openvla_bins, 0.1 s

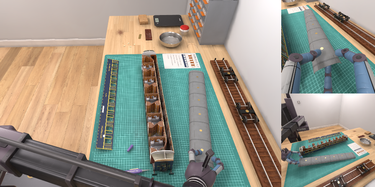R 223 231 720, 43 -18 89, 62 77 -14, 40, tips 0 -28 147, 24 14 146, -24 14 146. Camera 1521, 0 -69 -72

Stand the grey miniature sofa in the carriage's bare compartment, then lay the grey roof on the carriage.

122 120 122 138 131 124 70 128 128 128 128 128 128 128 128 128
